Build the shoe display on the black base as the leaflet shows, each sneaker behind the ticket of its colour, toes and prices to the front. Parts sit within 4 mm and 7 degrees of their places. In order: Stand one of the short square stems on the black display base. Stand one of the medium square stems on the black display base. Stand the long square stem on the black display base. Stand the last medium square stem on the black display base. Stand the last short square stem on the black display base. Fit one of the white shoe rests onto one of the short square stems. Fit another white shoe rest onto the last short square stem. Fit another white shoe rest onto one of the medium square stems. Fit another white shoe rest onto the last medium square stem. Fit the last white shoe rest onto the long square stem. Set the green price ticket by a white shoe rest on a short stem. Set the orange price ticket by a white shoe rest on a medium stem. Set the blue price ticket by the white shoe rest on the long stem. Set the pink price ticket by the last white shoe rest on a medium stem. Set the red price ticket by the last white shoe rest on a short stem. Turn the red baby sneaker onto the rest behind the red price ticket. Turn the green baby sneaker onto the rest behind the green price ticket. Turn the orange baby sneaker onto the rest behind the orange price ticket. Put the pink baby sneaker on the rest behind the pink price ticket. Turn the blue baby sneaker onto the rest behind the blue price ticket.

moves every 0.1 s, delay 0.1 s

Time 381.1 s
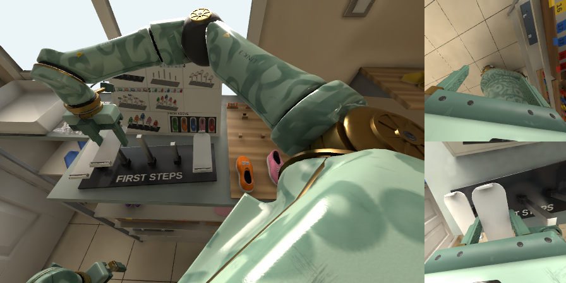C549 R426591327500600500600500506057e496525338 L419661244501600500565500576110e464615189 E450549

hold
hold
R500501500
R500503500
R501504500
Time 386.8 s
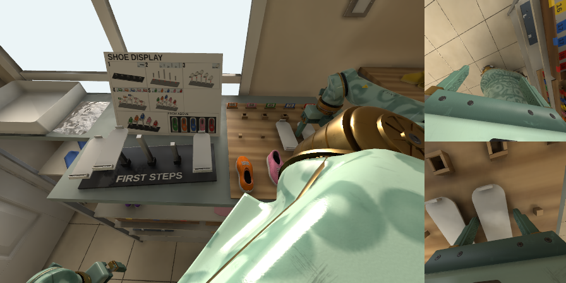C549 R595614357500600502600500497076e616553287 L419661244501600500565500576110e464615189 E450549

hold
hold
R500500500500500500460
R500500500500500500460
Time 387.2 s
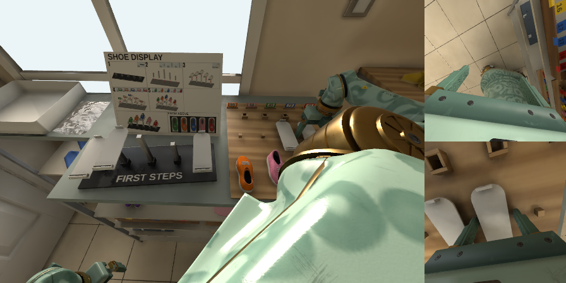C549 R595615357500600502600500497076e616552287 L419661244501600500565500576110e464615189 E450549

R500500500500500500460
R500499500500500500490
R500498500500500500490
R500491500500500500490
R498483499
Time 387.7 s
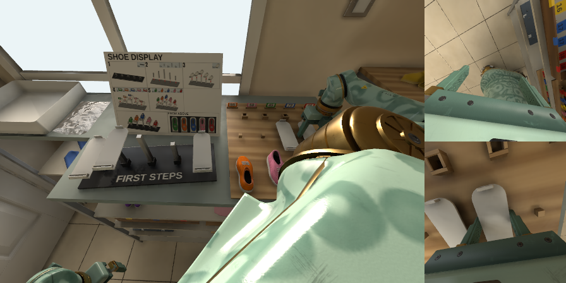C549 R595615357500600502600500497057e616552287 L419661244501600500565500576110e464615189 E450549

R489476496
R478473494500499500500
R463478492e499496508
R453486490500499500500e497504512
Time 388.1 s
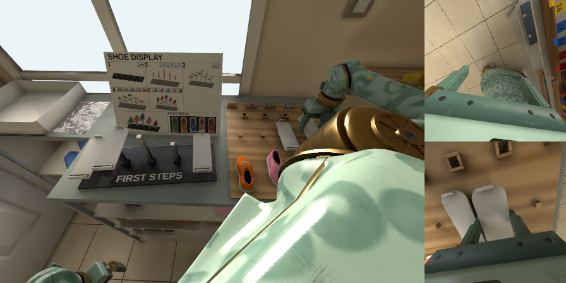C549 R591605356500600502600500497057e617548287 L419661244500600500565500576110e464615189 E450549

R449490489500499500500
R448491488499499501500
R447491488499498501500
R448491488e489503532
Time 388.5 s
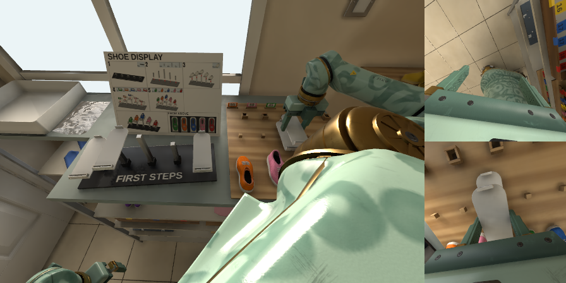C549 R570600351501600502600499499057e615548294 L419661244500600500565500576110e464615189 E450549

R448491488e486504534
R447491488500499501500e482500539
R447491488e477496543
R448490488500498501500e473493544
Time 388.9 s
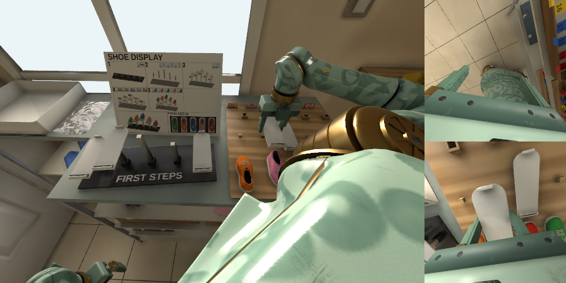C549 R547596346501600502600499500057e609548310 L419661244500600500565500576110e464615189 E450549

R448490486e468488545
R449490484
R450490481499499501500
R451490479
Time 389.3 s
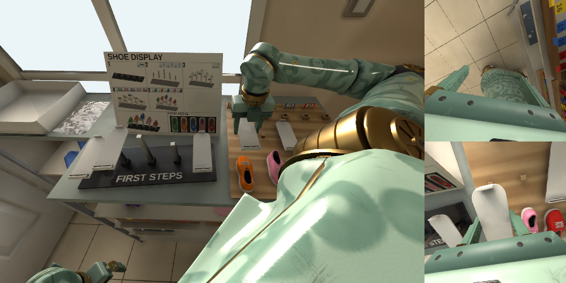C549 R525592341501600503600499502057e596543329 L419661244500600500565500576110e464615189 E450549

R449490483
R448490488500499501500
R446491491e442472525
R446491492500499501500e442475519
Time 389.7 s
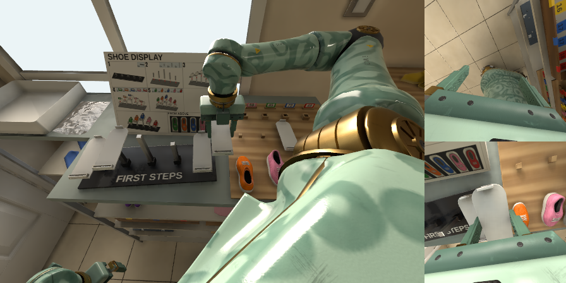C549 R504588334501600502600499503057e575531345 L419661244500600500565500576110e464615189 E450549

R446490493500499501500e442479513
R448491493499499501500e446484507
R453493494499499501500
R461496495500499502500
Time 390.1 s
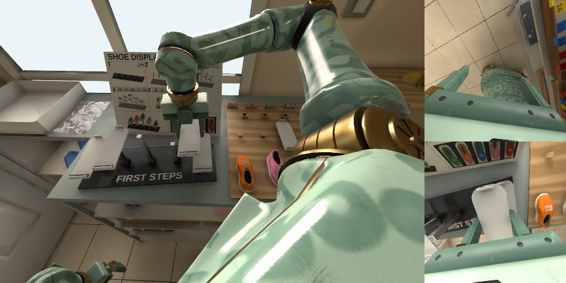C549 R484585331501600502600499505057e549521351 L419661244500600500565500576110e464615189 E450549

R475503497
R488508499
R496506500
hold
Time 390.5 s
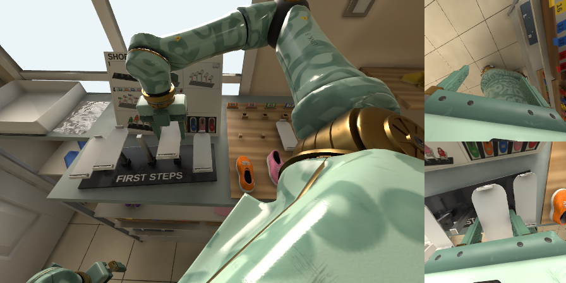C549 R470586329500600502600500506057e538521351 L420661244501600500565500576110e464615189 E450549

R500499500
hold
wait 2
R501502500
R501504501500499499500
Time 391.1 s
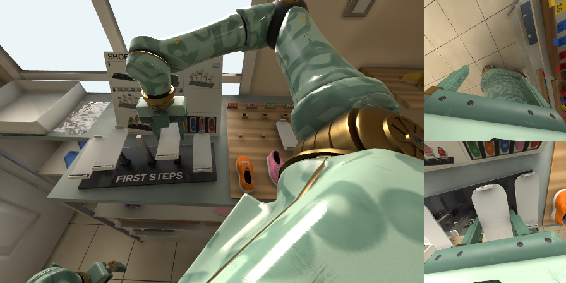C549 R469586329499600502600501506057e538521351 L420661244501600500565500576110e464615189 E450549

R501505501
R500504501499500500500
R500503500
R500504500
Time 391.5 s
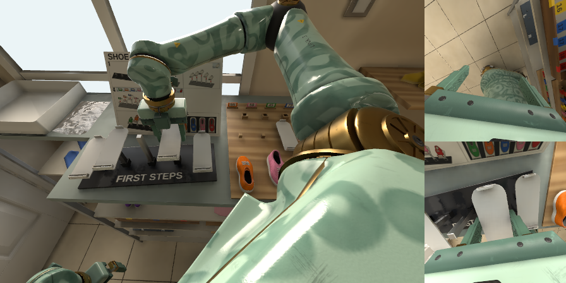C549 R470588330500600501600500506057e538522351 L420661244501600500565500576110e464615189 E450549

R500505500
R500505500
R501505500
R501506499
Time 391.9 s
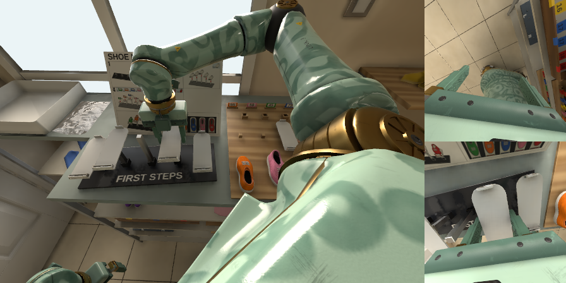C549 R470590330500600501600500506057e538523352 L420661244501600500565500576110e464615189 E450549

R501504499
hold
R500500500
hold
hold
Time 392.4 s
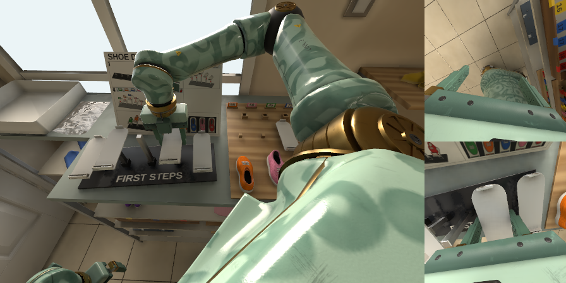C549 R470592330500600501600500506057e537524352 L419661244501600500565500576110e464615189 E450549

R500501500
R500503500
R500504499
R501503499500500500515
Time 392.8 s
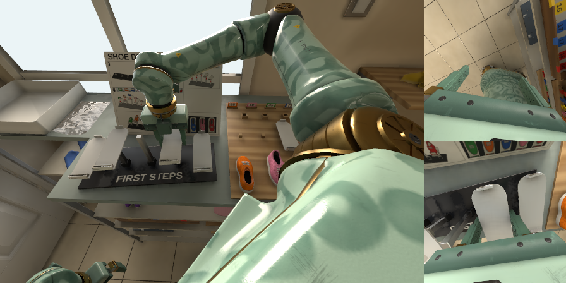C549 R470593330500600501600500506057e537524352 L419661244501600500565500576110e464615189 E450549

hold
R500500500
R500500500
R500498500
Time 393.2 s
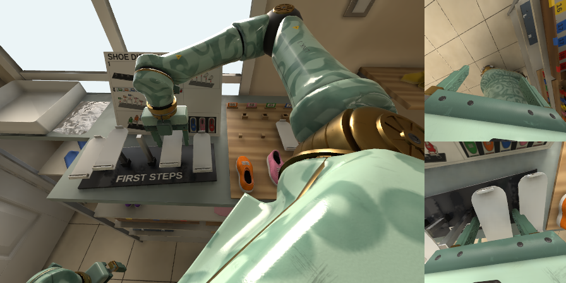C549 R470594330500600501600500506072e537525352 L419661244501600500565500576110e464615189 E450549

R501491500
R502482500500500500504
R509478500
R519479501
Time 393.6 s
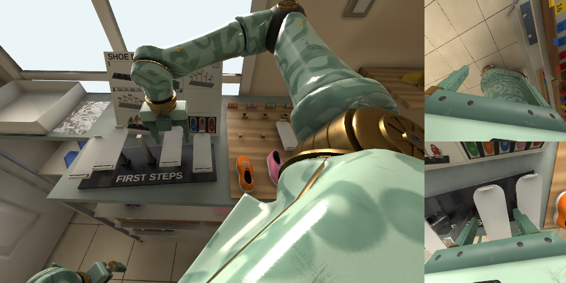C549 R470589330500600501600500506076e538523352 L420661244501600500565500576110e464615189 E450549

R534487504500501500500
R547495505
R554501506500502499500
R556504506
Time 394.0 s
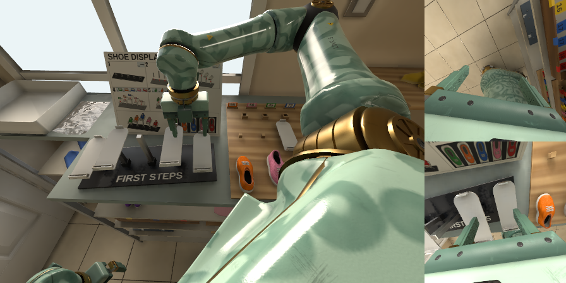C549 R486585331499600501600501505076e553523350 L419661244501600500565500576110e464615189 E450549

R555507507501501499500
R554509508501501499500
R553511512500501499500
R552511516500501499500
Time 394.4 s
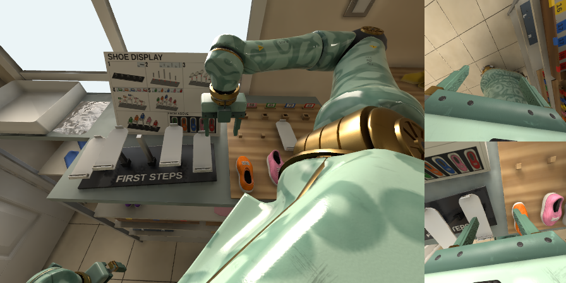C549 R510588335499600501600501503076e579532343 L419661244501600500565500576110e464615189 E450549

R551511520
R550511522501501499500e537527460
R551511522501502499500e532522459
R551511520e527515460
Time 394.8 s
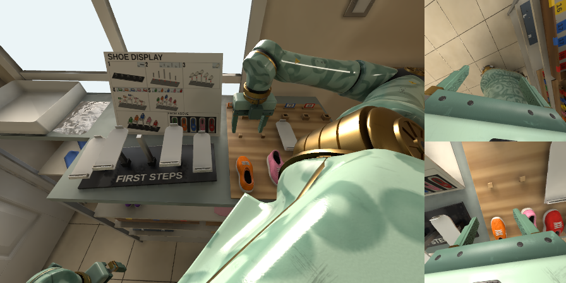C549 R531593343499600501600501502076e599545326 L419661244501600500565500576110e464615189 E450549

R553511519500502499500e523510461
R553510519
R553510519501502499500
R551511518e513499472
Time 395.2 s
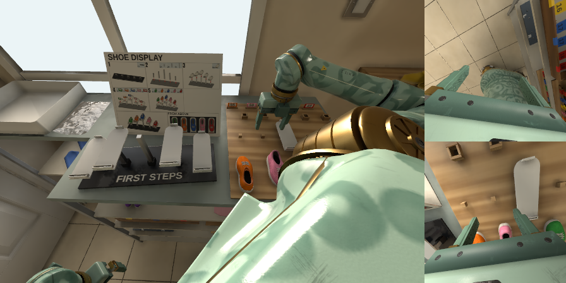C549 R550597351499600501600501499076e610551308 L419661244501600500565500576110e464615189 E450549

R547511516501501498500e509501478
R541511513501501498500e506502484
R526511508
R511512503
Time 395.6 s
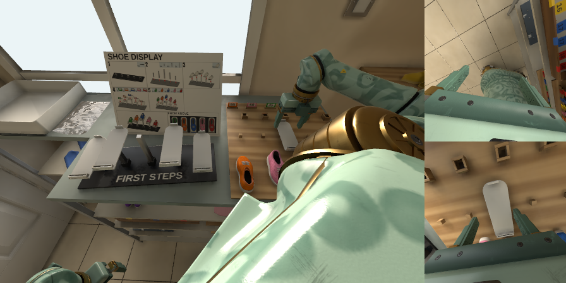C549 R570601357500600502600500498076e614551298 L419661244501600500565500576110e464615189 E450549

R503508502
R501502501
hold
hold
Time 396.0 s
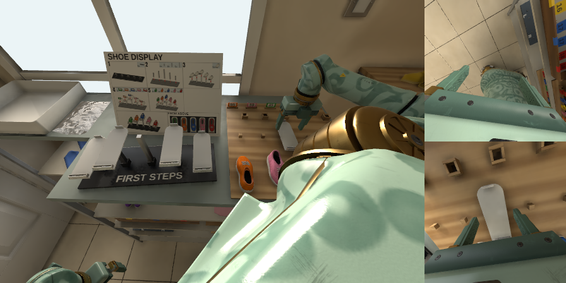C549 R573605358500600502600500497076e614551297 L419661244501600500565500576110e464615189 E450549

hold
R500505499
R500510499499500501500
R500516499
R500519499
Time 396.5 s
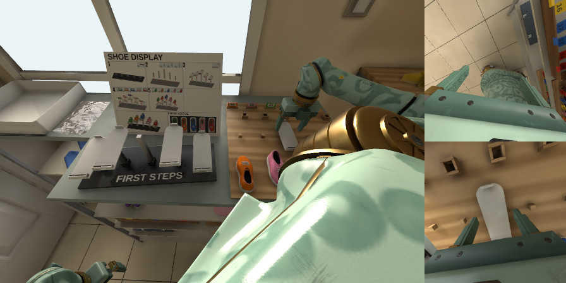C549 R573607358500600502600500497076e614552297 L419661244501600500565500576110e464615189 E450549

R500515499
R500509499e499507498
R500504500
hold
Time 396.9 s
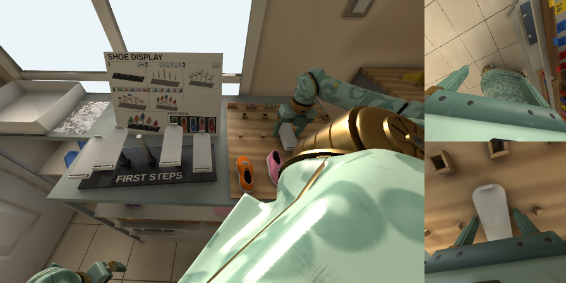C549 R573613358500600501600500497076e613555297 L419661244501600500565500576110e464615189 E450549

hold
R500499500500500500460
R500499499500500500460
R500500499500500500460
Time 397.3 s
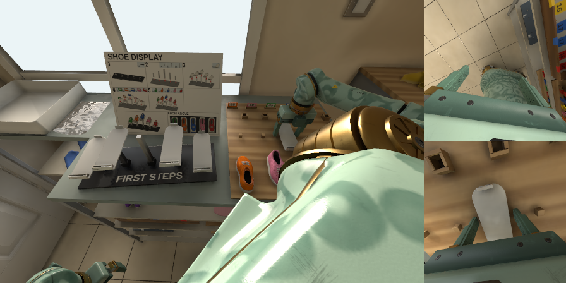C549 R573614358500600501600500497069e613555297 L419661244501600500565500576110e464615189 E450549

R500500500500500500490
R500498500500500500490
R500491500500500500490
R498482499
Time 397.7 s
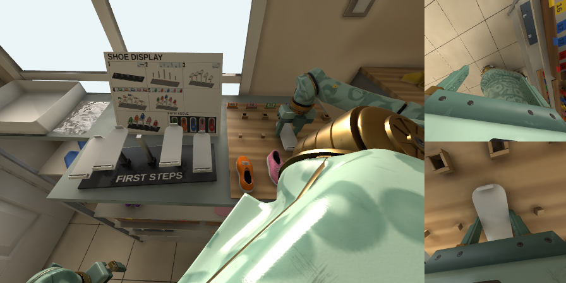C549 R573613358500600501600500497057e613555297 L419661244501600500565500576110e464615189 E450549

R491472496
R481466493e499492508
R467472489
R455481485500499500500
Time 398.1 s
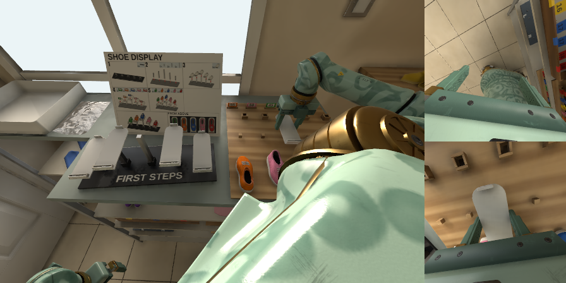C549 R569603356500600502600500497057e614551298 L419661244501600500565500576110e464615189 E450549

R450487483
R449488482499498501500e484500532
R449488482
R449488482500499501500
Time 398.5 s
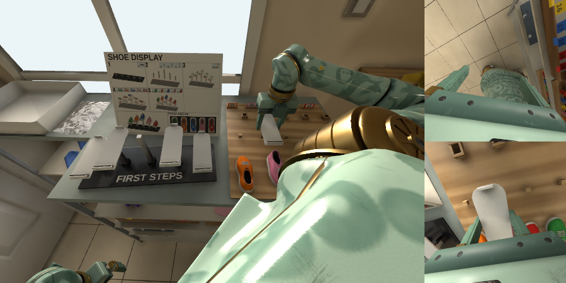C549 R546596349500600502600500499057e609550310 L419661244500600500565500576110e464615189 E450549

R449487480500499500500
R449487479
R450487478499499501500
R451486478
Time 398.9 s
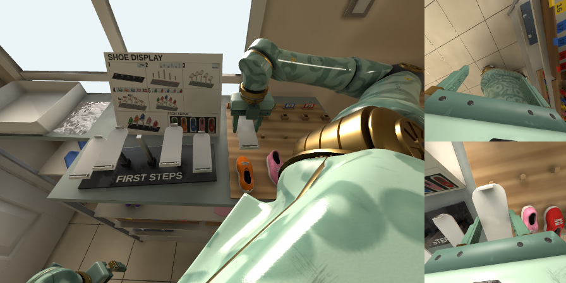C549 R524591340501600502600499500057e597544328 L419661244500600500565500576110e464615189 E450549

R449486482500499501500
R448487487500499501500
R446487491e444465524
R446487493499499501500e443470519
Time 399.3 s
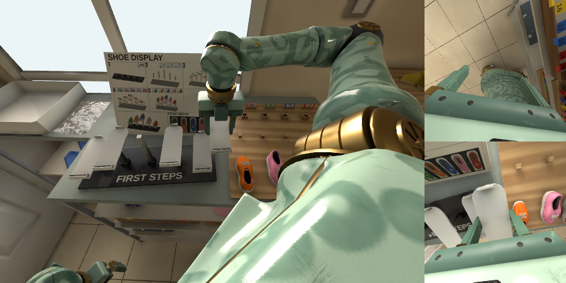C549 R505586334501600502600499502057e577530344 L419661244500600500565500576110e464615189 E450549

R446486494500498501500e443476513
R446487494e445480508
R446487495
R446486495500499501500
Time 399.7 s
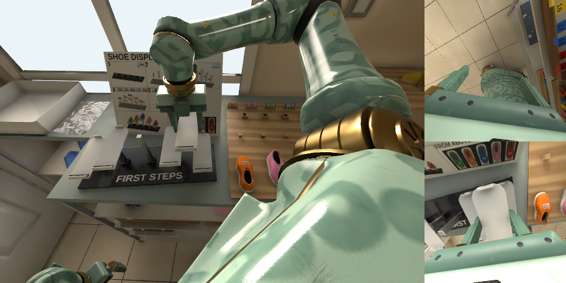C549 R480579331501600502600499504057e552518350 L420661244500600500565500576110e464614189 E450549

R446486495
R447488495500499501500
R451492495
R459496496500499502500
